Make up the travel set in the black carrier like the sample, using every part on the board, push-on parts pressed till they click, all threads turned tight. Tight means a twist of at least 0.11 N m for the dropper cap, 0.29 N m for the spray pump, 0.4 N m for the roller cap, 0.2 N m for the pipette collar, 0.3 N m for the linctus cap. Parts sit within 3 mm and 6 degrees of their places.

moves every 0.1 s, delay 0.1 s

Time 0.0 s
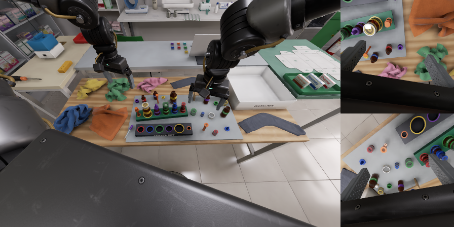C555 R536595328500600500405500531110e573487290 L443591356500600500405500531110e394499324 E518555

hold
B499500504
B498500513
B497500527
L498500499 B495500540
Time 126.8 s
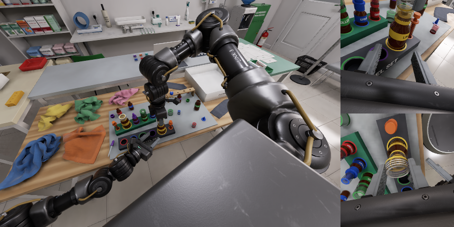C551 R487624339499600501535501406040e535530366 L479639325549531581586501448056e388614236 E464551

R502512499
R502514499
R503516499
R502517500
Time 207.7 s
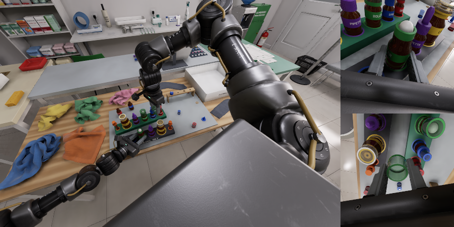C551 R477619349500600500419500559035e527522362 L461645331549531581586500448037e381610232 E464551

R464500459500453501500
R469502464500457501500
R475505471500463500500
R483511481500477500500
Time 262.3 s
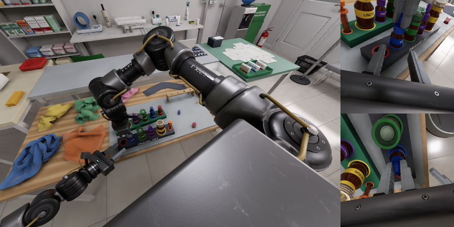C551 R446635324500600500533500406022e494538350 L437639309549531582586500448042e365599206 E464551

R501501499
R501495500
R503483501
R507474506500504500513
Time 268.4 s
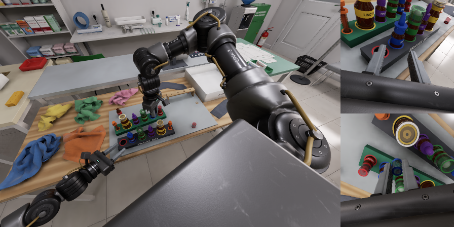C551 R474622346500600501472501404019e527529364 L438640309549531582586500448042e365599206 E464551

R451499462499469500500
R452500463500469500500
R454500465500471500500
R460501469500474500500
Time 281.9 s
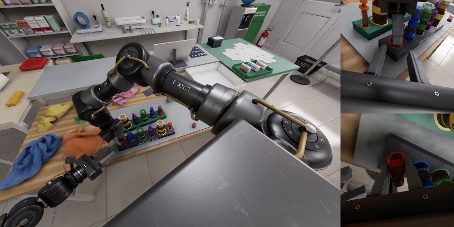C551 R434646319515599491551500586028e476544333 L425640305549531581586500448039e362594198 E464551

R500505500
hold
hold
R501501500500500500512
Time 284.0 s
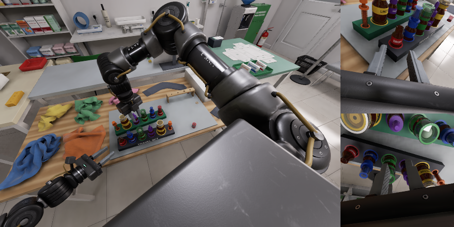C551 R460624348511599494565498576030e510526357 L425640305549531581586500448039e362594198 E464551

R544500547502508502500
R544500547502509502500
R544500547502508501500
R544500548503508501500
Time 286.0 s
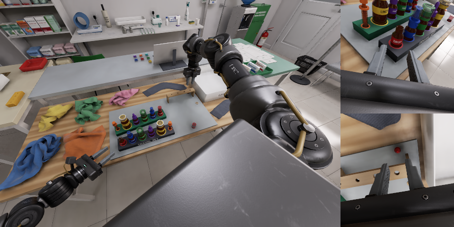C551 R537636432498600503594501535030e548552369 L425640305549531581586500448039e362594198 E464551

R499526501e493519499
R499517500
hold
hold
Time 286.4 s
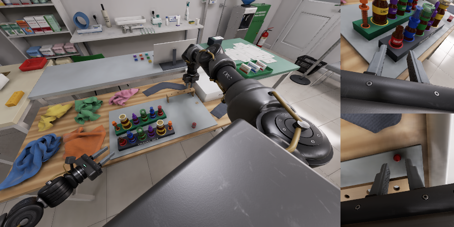C551 R537645432498600503594500535030e546557369 L425640305549531581586500448039e362594198 E464551

hold
hold
R500507501
R500515501
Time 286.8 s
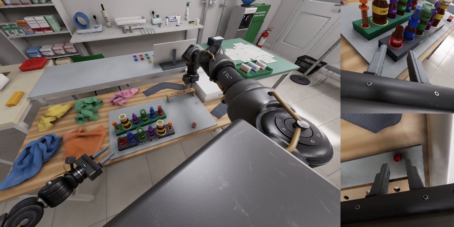C551 R537645432498600503594500535030e545558369 L425640305549531581586500448039e362594198 E464551

R500519501
R499516501
R500510501
hold
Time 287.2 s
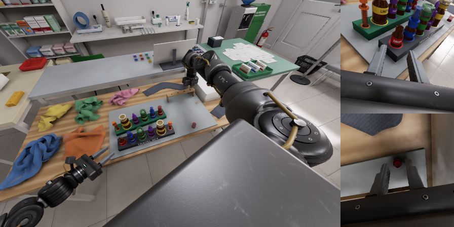C551 R537652432499600503594500535030e542564368 L425640305549531581586500448039e362594198 E464551

R500500500
hold
R500500500500500500470
hold
hold
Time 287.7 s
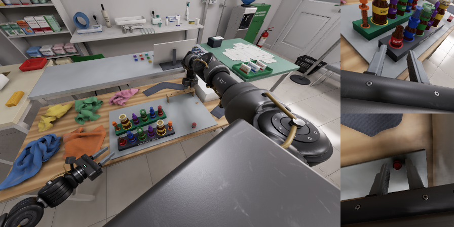C551 R537652432498600503594500535030e542565368 L425640305549531581586500448039e362594198 E464551

hold
hold
hold
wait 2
R500486500
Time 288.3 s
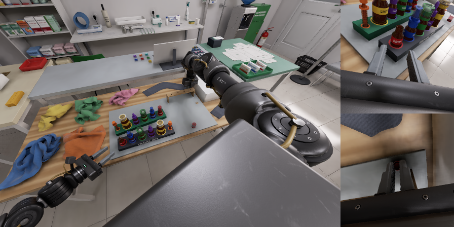C551 R537652432498600503594500535011e542565368 L425640305549531581586500448039e362594198 E464551

R500471500
R500453500
R500444498
R496444495
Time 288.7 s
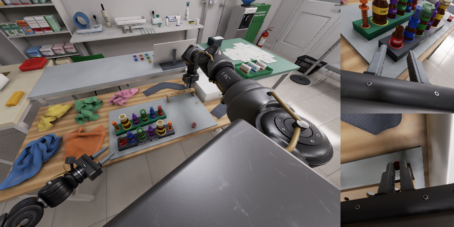C551 R537642433498600504594500535011e546556369 L425640305549531581586500448039e362594198 E464551

R490456489499499499500
R481472479499495499500
R472485470499491500500
R465493461500489500500
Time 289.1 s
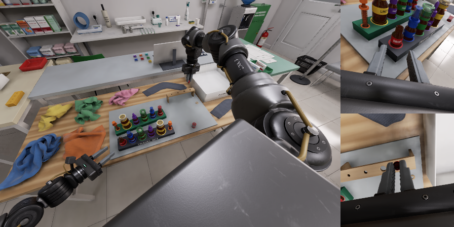C551 R531623427499600503592500539011e556539368 L425640305549531581586500448039e362594198 E464551

R459498455500488500500
R455500452499487500500
R454500451499487501500
R455500452499488501500e490490499
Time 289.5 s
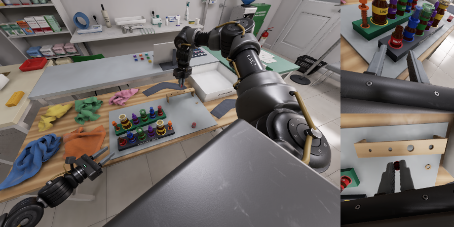C551 R514622408499600503584499554011e559536368 L425640305549531581586500448039e362594198 E464551

R455500451499487500500e481486499
R455500451499487500500e474488499
R455500451499487500500
R456501453499488500500
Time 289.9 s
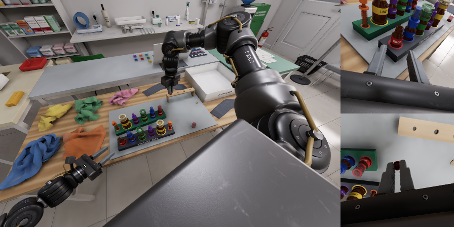C551 R498621391498600503574499567011e553532368 L425639305549531582586500448039e362594198 E464551

R455501452499487500500
R455501452499487500500
R455500451500487500500
R456499452500488501500
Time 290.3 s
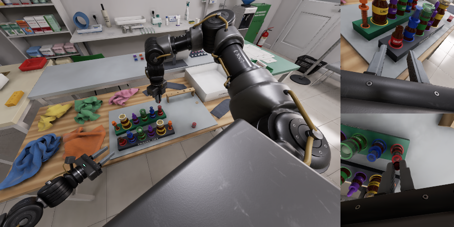C551 R478621369498600502559500581011e534531366 L425639305549531581586500448039e362593198 E464551

R456500452499488501500e453497488
R456500452499488500500
R456500453500487500500
R456500452500487500500
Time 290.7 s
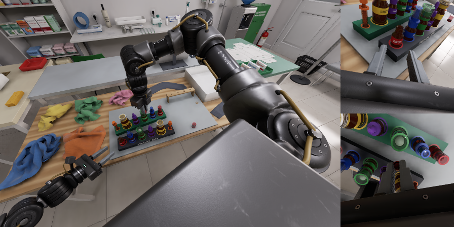C551 R460622349498600501544500590011e514530360 L425640305549531582586500448039e362594198 E464551

R456500453500488501500
R456500453500488501500
R459502456500488501500
R467509464500490500500
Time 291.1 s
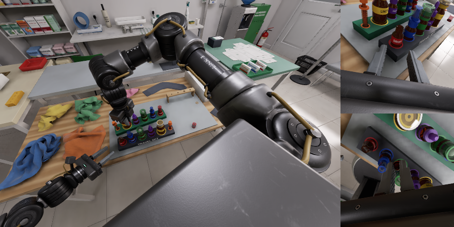C551 R442622329497600501527500596011e495531349 L425640305549531581586500448039e362594198 E464551

R477517475500493500500
R487523486
R495523495500499501500e493512496
R499516499e497509499
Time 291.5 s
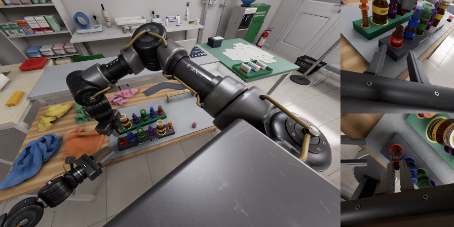C551 R434629320497600501519500598011e487537343 L425640305549531582586500448039e362594198 E464551

Re500504501
hold
hold
hold
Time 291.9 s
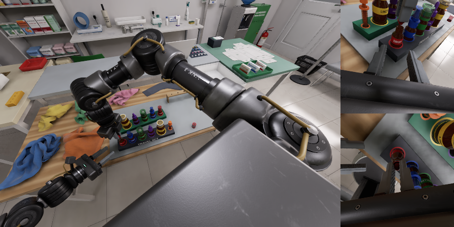C551 R433632320497600501519500598011e486538343 L425640305549531582586500448039e362594198 E464551

R501501500
R501503499
R501505499
R501506500
R501506500
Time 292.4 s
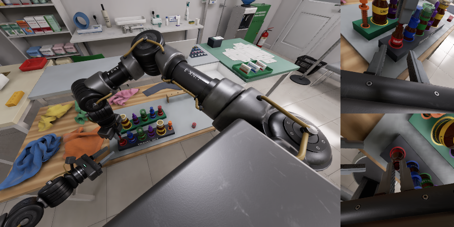C551 R434634320497600501519500598011e486539343 L425640305549531582586500448039e362594198 E464551

R500506500
R500506500
R500506500
R501507500
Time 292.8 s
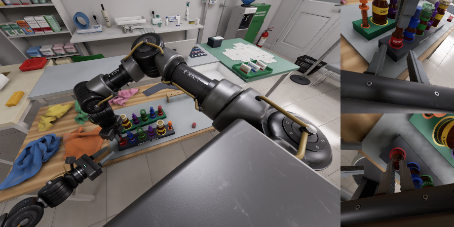C551 R434636320497600501519500598011e486541343 L425640305549531582586500448039e362594198 E464551

R501509500
R501511500
R500514500
R501516500
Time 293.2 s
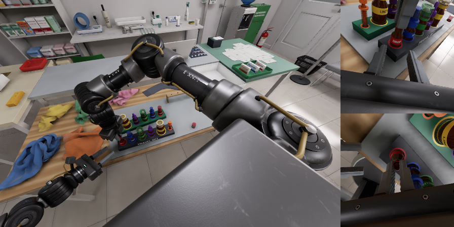C551 R433636320496600501519499598011e485541344 L425640305549531582586500448039e361594199 E464551

R501516500
hold
R499501501
R500501501
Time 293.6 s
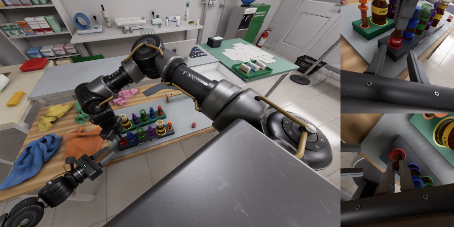C551 R433636320496600501519499598011e485542344 L425640305549531582586500448039e361594199 E464551

hold
hold
hold
hold
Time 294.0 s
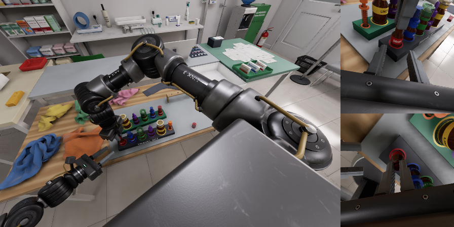C551 R433636320497600501519500598011e485541343 L425640305549531582586500448039e362594198 E464551

R501501500500500500512
hold
hold
hold
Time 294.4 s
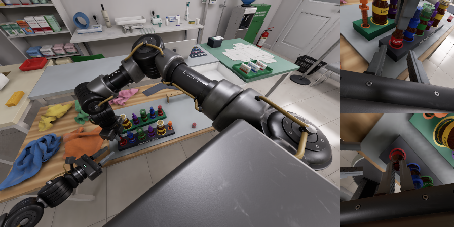C551 R434636320496600501519500598023e486542343 L425640305549531582586500448039e362594198 E464551

R500498500
R500485500
R502472501499500500521
R508464503
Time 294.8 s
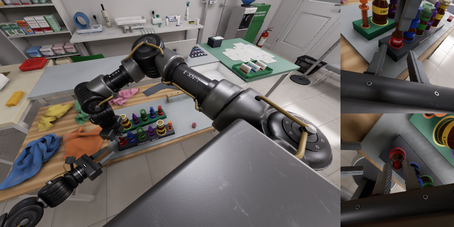C551 R434635320497600501519500598023e486540343 L425640305549531581586500448039e362594198 E464551

R518466505500499500500
R533476509500498499500
R548488514500497499500
R557496517500497499500
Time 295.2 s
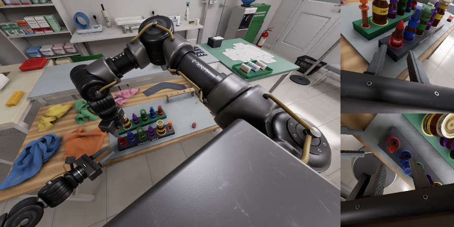C551 R441622322497600501518500598044e494531348 L425640305549531582586500448039e362594198 E464551

R563499519500496499500
R565500519499496499500e557494526
R567500519499496499500
R566500518500497499500
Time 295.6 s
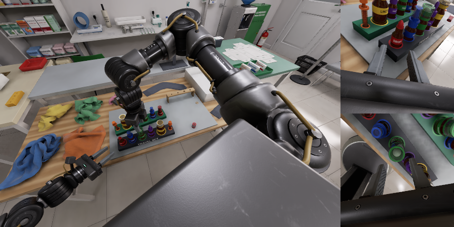C551 R469621330497600500512500599044e521528362 L425640305549531581586500448039e362594198 E464551

R566500519500497499500
R565500519500497498500
R566501519500496498500
R565501519500496499500e570495498
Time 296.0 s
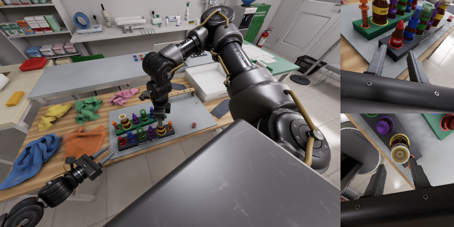C551 R496621338498600500508500600044e549529367 L425640305549531581586500448039e362594198 E464551

R566500519500497499500e574493492
R565499518500497499500e576500487
R564501518499497499500e576511482
R555507516500497499500
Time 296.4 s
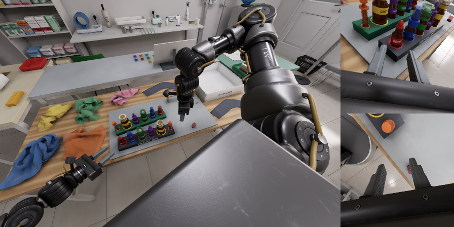C551 R519621345499600500503500600044e572528364 L425640305549531581586500448039e362594198 E464551

R542514512500497499500
R527524508
R513531504 L499501500
R505535502
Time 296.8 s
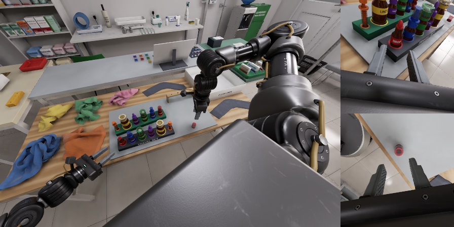C551 R538628351500600499499501600044e594539358 L425640305549531581586500448039e362594198 E464551

R501535501
R500533500
R500528499
R500516500
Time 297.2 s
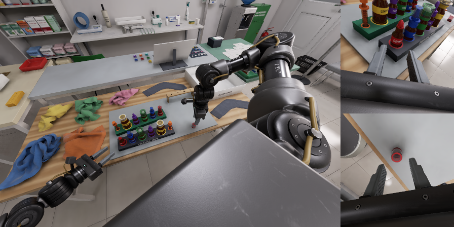C551 R539641351500600499499501600044e592544360 L425640305549531581586500448039e362594198 E464551

hold
hold
hold
hold
